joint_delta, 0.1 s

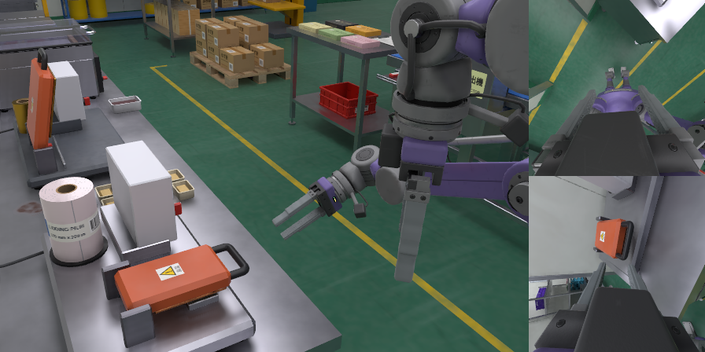R joints 44 23 109 67 81 -9, 525 -415 1051, 69 55 -48, -28 -40 -87, 41. L joints -36 8 33 -4 84 37, 286 -13 1333, 0 0 -100, 0 -100 0, 80. Torso joints 290. Camera 312 458 1653, 25 -85 -47, -96 -28 0

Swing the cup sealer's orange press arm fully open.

R483566583565457538500
